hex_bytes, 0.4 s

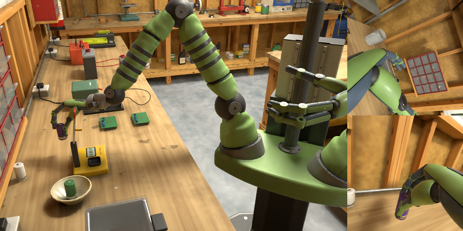R -429 568 1015, -53 83 -18, -82 -44 35, 33, tips 15 18 147, 23 65 144, 6 66 144. L 219 228 576, -88 -6 47, 47 -27 84, 118, tips 15 27 141, 23 -110 144, 6 -110 144. Camera 680, 0 45 89, 100 1 0

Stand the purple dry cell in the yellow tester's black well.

97345E62578573095CD9680381C7F58027E07F48007F37F78018047FB800800800000800800800800800800800800800
